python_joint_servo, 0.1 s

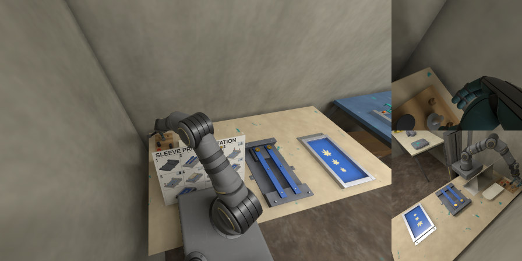R joints -23 48 6 85 -54 18 65, 578 239 67, 0 0 -100, 99 13 0, 40, tips 13 13 104, 18 65 105, 3 66 105. Torso joints 590. Base. Camera 15 142 737, 62 -14 -77, -22 -98 0
arm.servo_j([-0.400, 0.833, 0.098, 1.492, -0.943, 0.320, 1.141])
arm.gripper.move(0.040)
arm.move_thumb(0.013, 0.013, 0.104)
arm.move_index(0.018, 0.065, 0.105)
arm.move_middle(0.003, 0.066, 0.105)
torso.move(0.590)
base.move(0.000, 0.000, 0.000)

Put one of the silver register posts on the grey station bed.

arm.servo_j([-0.420, 0.840, 0.073, 1.500, -0.953, 0.301, 1.173])
arm.move_index(0.018, 0.066, 0.105)
arm.move_middle(0.003, 0.065, 0.105)
